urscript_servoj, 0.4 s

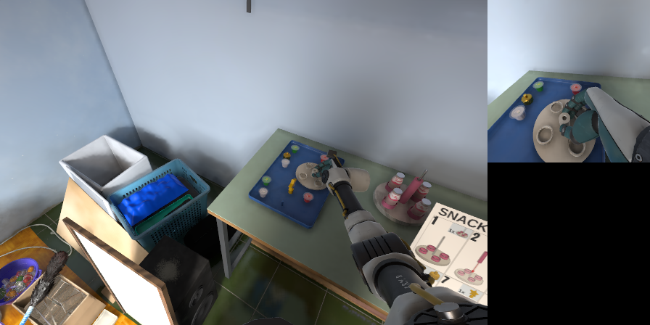R joints 26 31 50 36 -28 44, 589 -542 42, 53 37 -76, 56 -83 0, 17, tips 15 30 125, 24 63 126, 7 61 125, -10 40 63, -21 39 56. Torso joints 385. Base. Head -20 43. Camera 84 -43 731, 67 -25 -70, -34 -94 0
servoj([0.4578, 0.5481, 0.8726, 0.6344, -0.4843, 0.7757])
rq_move(210)
set_thumb([0.015, 0.030, 0.125])
set_index([0.024, 0.063, 0.126])
set_middle([0.007, 0.061, 0.125])
set_ring([-0.010, 0.040, 0.063])
set_little([-0.021, 0.039, 0.056])
set_torso([0.385])
set_base([0.000, 0.000, 0.0000])
set_head([-0.3522, 0.7525])

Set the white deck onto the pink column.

servoj([0.2917, 0.6067, 1.2145, 0.1799, -0.6960, 1.4505])
rq_move(251)
set_thumb([0.017, 0.047, 0.120])
set_index([0.023, 0.053, 0.123])
set_middle([0.006, 0.055, 0.122])
set_ring([-0.010, 0.040, 0.059])
set_little([-0.021, 0.039, 0.053])
set_base([0.000, 0.000, 0.0001])
